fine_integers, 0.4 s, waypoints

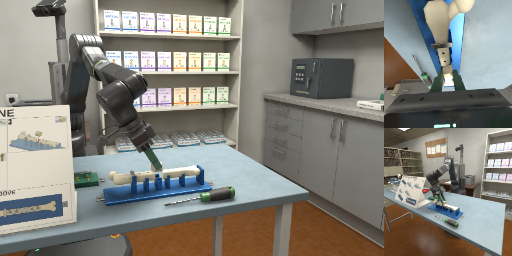R 704 255 937, 1 50 -87, -100 2 0, 23. Base. Camera 1522 51 1227, -91 35 -21, 36 93 1
70421,25508,93693,-19012,19454,5077,2321,0,0,0

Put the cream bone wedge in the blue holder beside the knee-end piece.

70750,25437,92112,-19012,19457,5082,1935,4,12,1
